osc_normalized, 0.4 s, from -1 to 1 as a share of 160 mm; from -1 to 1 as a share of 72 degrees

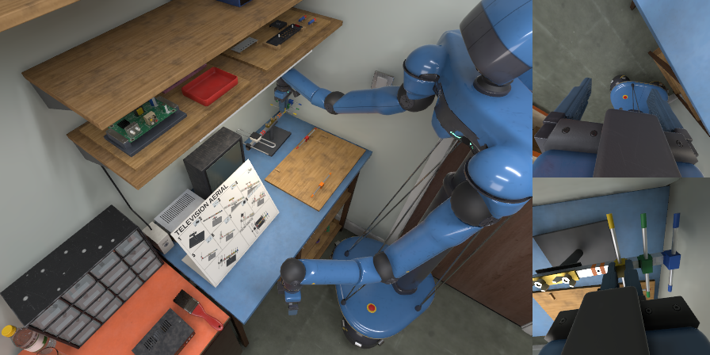R 479 -694 144, 1 -1 -100, -59 -80 0, 15. L 526 262 77, 0 0 -100, 0 -100 0, 94. Base. Camera 581 631 1196, 1 -63 -77, -100 4 -4

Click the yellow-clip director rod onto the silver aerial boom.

[0.000, 0.000, 0.025, -0.002, 0.003, 0.000, 1.00, 0.000, 0.000, 0.000, 0.000, 0.000, 0.000, -1.00, 0.000, 0.000, 0.000]
